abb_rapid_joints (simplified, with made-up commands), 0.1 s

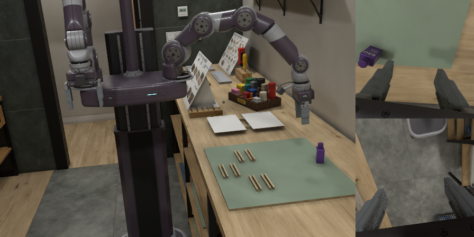R joints -5 -15 34 120 0 41 5, 307 -165 316, 0 0 -100, 0 100 0, 94. L joints 69 48 23 66 -2 38 15, 234 664 152, 1 8 -100, -99 12 0, 68. Torso joints 866. Base. Camera 1611 42 705, -94 8 -34, 11 99 -7
T_ROB_R: MoveAbsJ [-5.0,-14.7,33.6,120.2,0.1,40.8,5.0], v10, fine, tool0;
T_ROB_R: g_MoveTo 94.0;
T_ROB_L: MoveAbsJ [69.5,48.3,23.1,66.4,-1.5,37.6,14.6], v10, fine, tool0;
T_ROB_L: g_MoveTo 68.2;
Set_torso [866.1];
Set_base [0.0,0.0,0.0];

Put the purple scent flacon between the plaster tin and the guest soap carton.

T_ROB_R: MoveAbsJ [-5.0,-14.6,33.6,120.2,0.1,40.8,4.9], v10, fine, tool0;
T_ROB_L: MoveAbsJ [64.6,53.7,19.6,59.8,-1.6,40.9,13.9], v300, fine, tool0;
